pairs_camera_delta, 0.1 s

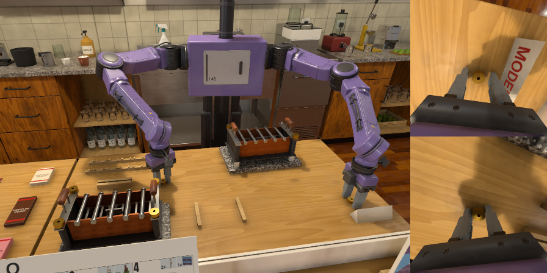R -156 163 974, 0 87 49, -79 30 -54, 30. L 492 210 887, 1 87 49, 15 49 -86, 44. Base. Camera 636, 0 -87 -49

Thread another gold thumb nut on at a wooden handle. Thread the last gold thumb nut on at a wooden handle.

R: position x=+0 y=+0 z=+0 grip=-30 | L: position x=+0 y=+0 z=+0 rotation rx=+0.0 ry=-0.1 rz=-0.1 grip=-44 | base forward=+0 left=+0 turn_left=+0.0
